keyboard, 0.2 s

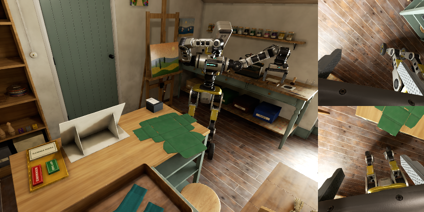R 425 410 1315, 0 100 0, -95 0 32, 110. L 862 442 1251, 0 100 0, -95 0 32, 110. Base. Camera 845, 2 48 88, 100 -4 0

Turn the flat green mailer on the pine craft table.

L> d1 r1 B 25 -1 -2.6
